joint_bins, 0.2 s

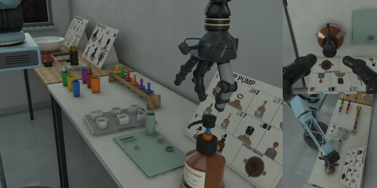R joints 78 54 41 73 -37 65 -120, 518 -680 293, -1 -2 -100, 6 100 -2, 52, tips 0 -39 176, 30 124 157, 0 37 178, -30 125 157. Torso joints 619. Camera 40 -1246 576, 41 84 -36, 90 -44 0

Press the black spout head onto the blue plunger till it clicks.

128 121 130 123 133 138 124 88 128 128 128 128 128 128 128 128 128 128 128 128 128
